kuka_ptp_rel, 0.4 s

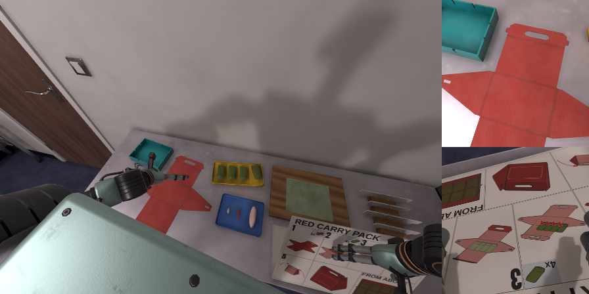R joints -48 132 135 68 -33 -14, 314 -326 1033, 0 0 -100, 0 100 0, 126, tips 0 -75 146, 12 74 147, -12 74 147. L joints -43 54 134 1 -60 150, 363 386 995, 59 21 -78, 23 -97 -9, 126, tips 0 102 126, 12 -102 129, -12 -102 129. Torso joints 870. Base. Camera 122 29 1624, 56 23 -79, 38 -92 0

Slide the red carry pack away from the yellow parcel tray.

R: PTP_REL {A1 -0.03, A2 0.09, A3 0.00, A4 -0.02, A5 0.06, A6 0.09}
L: PTP_REL {A1 9.05, A2 -10.86, A3 -14.84, A4 20.19, A5 1.19, A6 -33.21}
